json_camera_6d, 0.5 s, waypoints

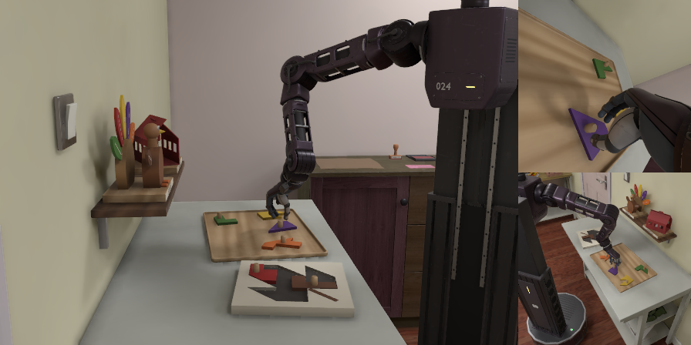R 61 124 1542, 15 92 36, -74 -13 66, 27, tips 13 19 104, 20 59 105, 5 59 105, -8 34 55, -18 33 50. Base. Camera 489, 0 -98 -21
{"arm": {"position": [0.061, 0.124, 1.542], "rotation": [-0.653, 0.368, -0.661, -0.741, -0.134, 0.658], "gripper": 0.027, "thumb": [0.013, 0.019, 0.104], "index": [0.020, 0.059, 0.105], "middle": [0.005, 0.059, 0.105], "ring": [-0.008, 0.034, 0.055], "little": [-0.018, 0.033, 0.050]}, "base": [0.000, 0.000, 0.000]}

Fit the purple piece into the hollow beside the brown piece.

{"arm": {"position": [0.061, 0.147, 1.546], "rotation": [-0.661, 0.363, -0.657, -0.736, -0.141, 0.663], "gripper": 0.010, "thumb": [0.013, 0.026, 0.104], "index": [0.020, 0.048, 0.105], "middle": [0.005, 0.048, 0.105], "ring": [-0.008, 0.034, 0.055], "little": [-0.018, 0.033, 0.049]}, "base": [0.000, 0.000, 0.000]}
